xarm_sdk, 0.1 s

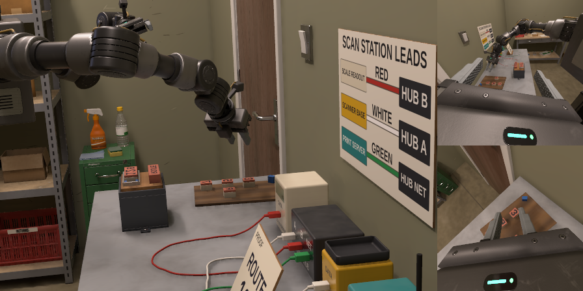R 650 -340 154, 49 51 -71, 72 -70 -1, 36. L 465 93 431, -7 -99 -9, -95 9 -30, 110. Base. Camera 72 -1983 559, 29 93 -23, 95 -31 -6
right.set_servo_cartesian([650.1, -340.5, 154.4, -179.5, -44.8, 45.5])
right.set_gripper_position(277)
left.set_servo_cartesian([465.1, 93.5, 431.5, -106.0, -71.6, -168.9])
left.set_gripper_position(850)
base.move(0.0, 0.0, 0.0)

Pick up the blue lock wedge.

right.set_servo_cartesian([700.4, -325.7, 128.2, -180.2, -44.8, 39.5])
left.set_servo_cartesian([465.1, 93.8, 431.7, -105.8, -71.6, -169.1])
base.move(0.2, 0.0, 0.0)
